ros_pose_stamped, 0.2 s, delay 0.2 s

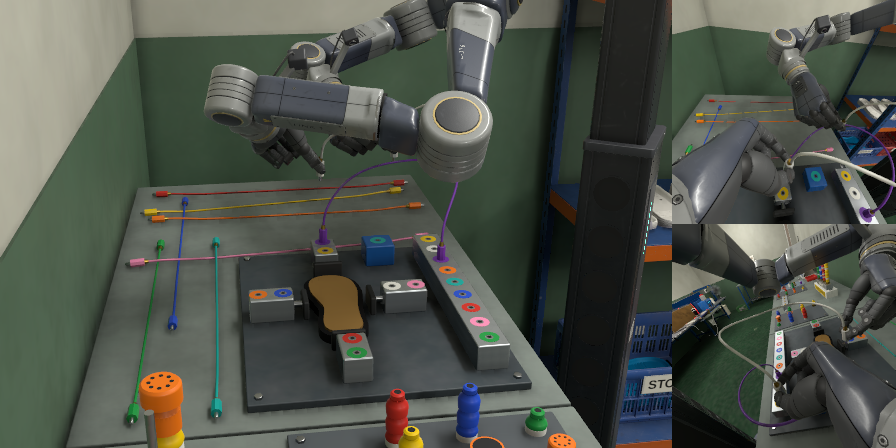R 236 204 204, -79 -22 -58, -26 97 0, 1, tips 12 36 124, 16 59 126, 7 45 63, -10 43 56, -22 42 51. L 298 353 206, -48 -47 -74, -71 71 0, 2, tips 13 -34 124, 16 -58 126, 6 -45 62, -10 -43 56, -22 -42 51. Base. Camera -287 1408 593, 43 -82 -38, -89 -46 0
right_pose: {position: {x: 0.2365, y: 0.2039, z: 0.2038}, orientation: {x: 0.117, y: -0.881, z: 0.062, w: 0.454}}
right_gripper: {position: 0.0014}
right_thumb: {thumb_x: 0.0123, thumb_y: 0.0355, thumb_z: 0.1239}
right_index: {index_x: 0.0163, index_y: 0.0590, index_z: 0.1259}
right_middle: {middle_x: 0.0065, middle_y: 0.0449, middle_z: 0.0628}
right_ring: {ring_x: -0.0103, ring_y: 0.0427, ring_z: 0.0558}
right_little: {little_x: -0.0219, little_y: 0.0419, little_z: 0.0511}
left_pose: {position: {x: 0.2984, y: 0.3534, z: 0.2064}, orientation: {x: 0.357, y: -0.862, z: 0.136, w: 0.334}}
left_gripper: {position: 0.0025}
left_thumb: {thumb_x: 0.0126, thumb_y: -0.0340, thumb_z: 0.1243}
left_index: {index_x: 0.0158, index_y: -0.0576, index_z: 0.1257}
left_middle: {middle_x: 0.0064, middle_y: -0.0453, middle_z: 0.0624}
left_ring: {ring_x: -0.0103, ring_y: -0.0429, ring_z: 0.0561}
left_little: {little_x: -0.0221, little_y: -0.0418, little_z: 0.0505}
base: {forward: 0.0000, left: 0.0000, turn_left: 0.000}

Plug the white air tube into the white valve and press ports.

right_pose: {position: {x: 0.2365, y: 0.2030, z: 0.2041}, orientation: {x: 0.117, y: -0.881, z: 0.062, w: 0.454}}
right_gripper: {position: 0.0000}
right_thumb: {thumb_x: 0.0141, thumb_y: 0.0448, thumb_z: 0.1209}
right_index: {index_x: 0.0175, index_y: 0.0495, index_z: 0.1230}
right_ring: {ring_x: -0.0104, ring_y: 0.0429, ring_z: 0.0553}
right_little: {little_x: -0.0215, little_y: 0.0419, little_z: 0.0512}
left_pose: {position: {x: 0.2984, y: 0.3526, z: 0.2067}, orientation: {x: 0.357, y: -0.862, z: 0.135, w: 0.334}}
left_gripper: {position: 0.0005}
left_thumb: {thumb_x: 0.0141, thumb_y: -0.0442, thumb_z: 0.1212}
left_index: {index_x: 0.0169, index_y: -0.0483, index_z: 0.1225}
left_middle: {middle_x: 0.0063, middle_y: -0.0453, middle_z: 0.0623}
left_ring: {ring_x: -0.0105, ring_y: -0.0425, ring_z: 0.0561}
left_little: {little_x: -0.0218, little_y: -0.0418, little_z: 0.0504}
base: {forward: -0.0109, left: -0.0097, turn_left: 0.215}
